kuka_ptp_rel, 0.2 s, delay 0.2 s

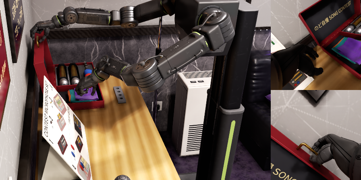R joints 53 38 -37 60 45 -33 7, 748 -364 282, 47 2 -88, 88 3 47, 20, tips 13 23 104, 20 55 106, 5 56 105, -8 34 55, -18 33 50. L joints 64 19 -94 89 28 -52 83, 534 -56 131, -2 -24 -97, -98 20 -3, 35, tips 12 -16 104, 20 -63 105, 5 -63 105, -8 -34 55, -18 -33 50. Torso joints 846. Base. Camera 621 1373 911, -19 -86 -47, -98 19 3

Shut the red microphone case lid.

R: GRIP(4.4)
R: SET_thumb({thumb_x 0.0, thumb_y 3.2, thumb_z 0.1})
R: SET_index({index_x 0.1, index_y -5.0, index_z 0.2})
R: SET_middle({middle_x 0.0, middle_y -3.5, middle_z 0.1})
L: GRIP(35.6)
